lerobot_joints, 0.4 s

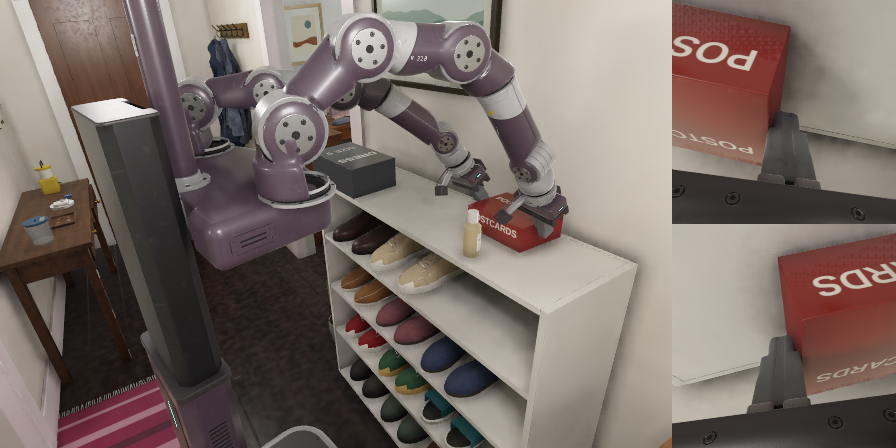R joints 23 49 37 62 72 14 -81, 603 -369 47, 50 4 -87, 14 98 12, 0. L joints -33 85 -4 46 -11 20 28, 647 -181 48, 48 -24 -84, 28 95 -11, 0. Torso joints 934. Camera -269 -778 527, 53 73 -44, 78 -62 -9
{"right_j1.pos": 22.9, "right_j2.pos": 48.8, "right_j3.pos": 36.8, "right_j4.pos": 62.3, "right_j5.pos": 71.8, "right_j6.pos": 13.7, "right_j7.pos": -81.5, "right_grip.pos": 0, "left_j1.pos": -33.2, "left_j2.pos": 85.1, "left_j3.pos": -3.9, "left_j4.pos": 46.5, "left_j5.pos": -11.3, "left_j6.pos": 19.6, "left_j7.pos": 28.3, "left_grip.pos": 0, "t1.pos": 933.7}

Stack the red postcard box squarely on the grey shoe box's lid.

{"right_j1.pos": 21.1, "right_j2.pos": 43.5, "right_j3.pos": 28.5, "right_j4.pos": 75.1, "right_j5.pos": 71.5, "right_j6.pos": 13.3, "right_j7.pos": -79.4, "right_grip.pos": 0, "left_j1.pos": -32.6, "left_j2.pos": 66.9, "left_j3.pos": 16.6, "left_j4.pos": 41.8, "left_j5.pos": -8.9, "left_j6.pos": 21.2, "left_j7.pos": 25.4, "left_grip.pos": 0, "t1.pos": 934.1}
